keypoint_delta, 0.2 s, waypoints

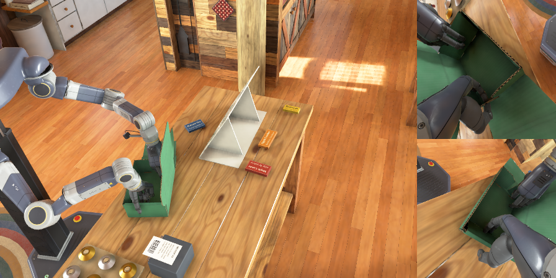R -354 1109 885, 5 92 -38, 12 37 92, 46, tips 15 23 123, 23 78 125, 6 90 125, -10 41 63, -21 40 57. L -299 1133 1128, 25 90 37, -1 -38 93, 29, tips 18 -37 108, 19 -52 106, -2 -110 124, -13 -107 121, -28 -100 104. Base. Camera 1169, -6 66 75, 100 9 0

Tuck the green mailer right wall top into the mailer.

R501504503501501503499498492t500503500i500496500m500497500r500500500l500500500 L501508500496503489496493518t502477480i505521485m501492498r501500500l500500500 B500500500
